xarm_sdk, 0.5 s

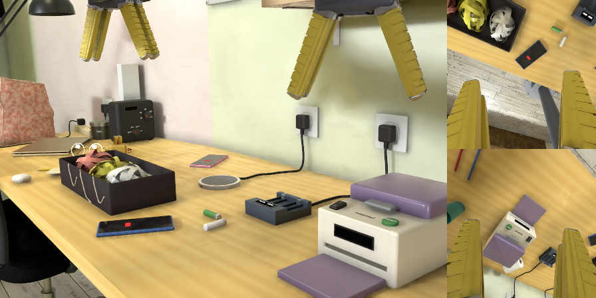R 504 -309 275, 0 0 -100, 11 99 0, 110. L 741 150 326, 0 0 -100, -11 -99 0, 110. Camera -101 -339 337, 93 31 -20, 31 -95 -3
right.set_servo_cartesian([503.8, -309.1, 275.0, 180.0, 0.1, 173.6])
right.set_gripper_position(850)
left.set_servo_cartesian([740.8, 149.7, 326.3, -180.0, 0.0, -6.3])
left.set_gripper_position(850)

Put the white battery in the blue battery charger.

right.set_servo_cartesian([519.9, -290.0, 264.7, 181.2, 1.5, 183.2])
right.set_gripper_position(541)
